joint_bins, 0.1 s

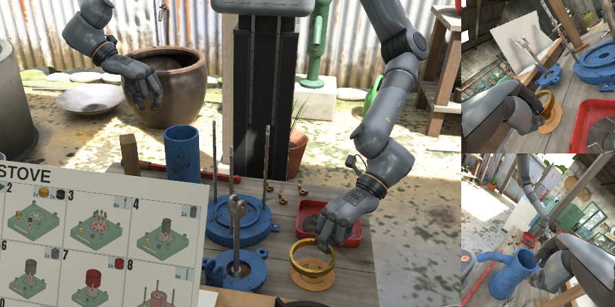R joints -4 86 -15 124 125 -46 -69, 403 -237 253, 5 24 -97, 20 95 25, 23, tips 17 27 124, 25 67 124, 6 66 124, -13 40 66. L joints 19 37 -33 76 78 -30 -45, 612 212 60, 21 -18 -96, -71 65 -28, 2, tips 16 -38 123, 24 -56 125, 6 -57 124, -14 -42 56. Torso joints 673. Base. Camera 1312 126 685, -85 -15 -51, -17 98 0

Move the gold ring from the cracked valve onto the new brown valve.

128 128 128 128 128 128 128 61 128 128 128 128 128 128 128 128 128 128 128 128 129 124 132 118 143 126 110 0 128 128 128 128 128 128 128 128 128 128 128 128 128 128 128 128
